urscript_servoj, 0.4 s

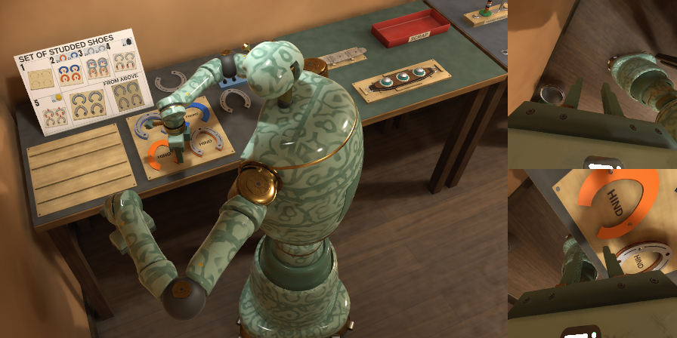R joints 86 12 -84 97 -139 116 17, 435 3 75, -1 0 -100, 46 -89 -1, 38. L joints 118 90 -109 128 127 -111 52, 343 400 125, 0 0 -100, -38 -93 1, 35. Torso joints 313. Base. Camera -225 915 1303, 25 -59 -77, -92 -38 -1
servoj([1.5050, 0.2171, -1.4691, 1.6930, -2.4288, 2.0200, 0.3038]) # right
rq_move(166) # right
servoj([2.0674, 1.5787, -1.9000, 2.2364, 2.2217, -1.9424, 0.9005]) # left
rq_move(175) # left
set_torso([0.313])
set_base([0.000, 0.000, 0.0000])

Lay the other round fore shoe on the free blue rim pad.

servoj([1.4631, 0.3999, -1.3858, 1.6825, -2.4763, 2.0587, 0.6122]) # right
set_base([0.000, 0.000, 0.0005])
